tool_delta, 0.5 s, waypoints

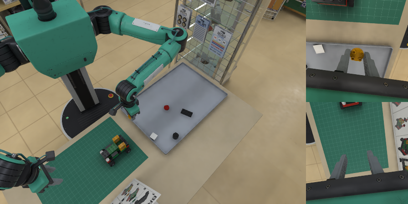R -353 749 164, 20 97 17, 68 -1 -74, 46. L -102 857 481, 0 100 0, -59 0 80, 31. Base. Camera 963, 1 84 55, 100 -1 0

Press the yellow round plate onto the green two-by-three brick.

R499500500 L621438473500500490490 B500500500
